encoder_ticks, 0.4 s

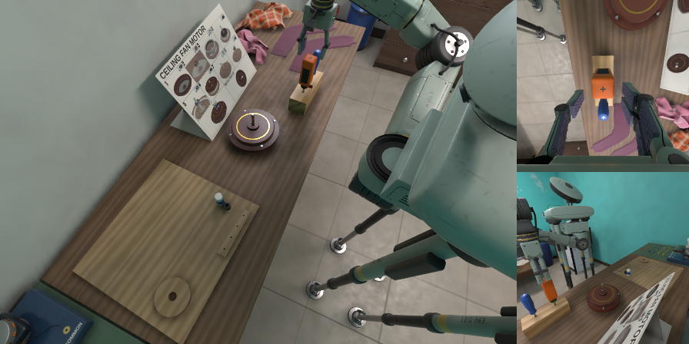R joints 91 112 -73 91 -67 106 -90, 595 -329 1032, 0 0 -100, 100 10 0, 62. Torso joints 605. Base. Camera 310 399 1602, 27 -38 -88, -82 -57 -1
3089,3318,1223,3080,1282,3253,1025,62,605,0,0,2048

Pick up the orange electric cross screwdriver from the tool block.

3099,3290,1212,3122,1270,3227,1034,62,605,0,0,2048
